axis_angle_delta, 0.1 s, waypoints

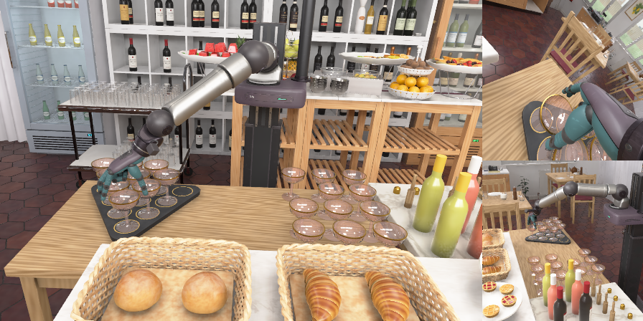R 677 -325 130, -1 -1 -100, 43 -90 1, 96, tips 15 -12 123, 24 106 124, 6 107 126, -10 40 66, -22 39 59. Base. Camera 1530 151 639, -91 -14 -39, -17 98 4

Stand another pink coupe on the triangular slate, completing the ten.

position: -1.6 2.4 2.0; thumb: 0.0 0.0 0.0; index: -0.1 0.0 0.0; middle: 0.0 0.1 0.0; ring: 0.0 0.0 0.1; little: 0.0 0.0 0.0
base: 0.0 0.0 0.0
